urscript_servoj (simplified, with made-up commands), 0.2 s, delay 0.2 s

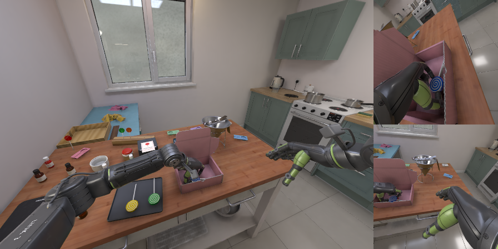R joints 53 79 -34 120 86 -65 54, 449 -272 193, 4 50 -87, 100 -8 0, 96, tips 15 -12 123, 21 106 124, 4 106 125, -13 107 122, -28 104 102. L joints 68 25 -73 92 58 -62 20, 530 0 11, 0 -1 -100, -71 71 0, 25, tips 17 -19 107, 16 -74 108, 6 -45 63, -10 -43 56, -22 -42 51. Torso joints 319. Base. Camera 113 4 520, 88 6 -47, 7 -100 0
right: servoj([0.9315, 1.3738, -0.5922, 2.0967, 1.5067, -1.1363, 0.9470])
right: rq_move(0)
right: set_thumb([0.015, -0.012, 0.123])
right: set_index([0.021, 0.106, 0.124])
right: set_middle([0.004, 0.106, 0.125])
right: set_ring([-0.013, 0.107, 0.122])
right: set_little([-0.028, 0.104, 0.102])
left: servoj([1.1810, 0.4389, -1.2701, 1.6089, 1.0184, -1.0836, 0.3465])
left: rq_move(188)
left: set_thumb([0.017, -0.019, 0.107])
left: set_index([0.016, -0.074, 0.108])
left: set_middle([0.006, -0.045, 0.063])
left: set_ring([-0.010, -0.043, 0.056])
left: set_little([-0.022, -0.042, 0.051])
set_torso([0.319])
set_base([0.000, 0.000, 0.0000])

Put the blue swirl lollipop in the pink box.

right: servoj([0.9316, 1.3730, -0.5925, 2.0958, 1.5064, -1.1365, 0.9465])
left: servoj([1.1817, 0.4381, -1.2694, 1.6097, 1.0171, -1.0872, 0.3505])
left: rq_move(185)
left: set_thumb([0.016, -0.017, 0.107])
left: set_index([0.016, -0.076, 0.107])
left: set_middle([0.006, -0.045, 0.062])
left: set_little([-0.021, -0.041, 0.052])
